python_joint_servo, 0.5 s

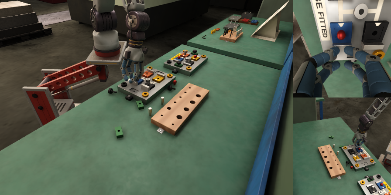R joints 56 19 132 -26 27 3, 470 -365 73, -13 -16 -98, 81 -59 -1, 8, tips 18 -12 147, 18 12 147, -18 12 147, -18 -12 146. Torso joints 414. Base. Camera 553 -1070 503, -1 79 -61, 100 3 2
arm.servo_j([0.970, 0.339, 2.308, -0.449, 0.471, 0.057])
arm.gripper.move(0.008)
arm.move_thumb(0.018, -0.012, 0.147)
arm.move_index(0.018, 0.012, 0.147)
arm.move_middle(-0.018, 0.012, 0.147)
arm.move_ring(-0.018, -0.012, 0.146)
torso.move(0.414)
base.move(0.000, 0.000, 0.000)

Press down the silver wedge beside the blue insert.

arm.servo_j([0.970, 0.421, 2.318, -0.542, 0.392, 0.160])
arm.move_thumb(0.018, -0.011, 0.146)
arm.move_index(0.018, 0.010, 0.146)
arm.move_middle(-0.018, 0.010, 0.146)
arm.move_ring(-0.018, -0.011, 0.145)
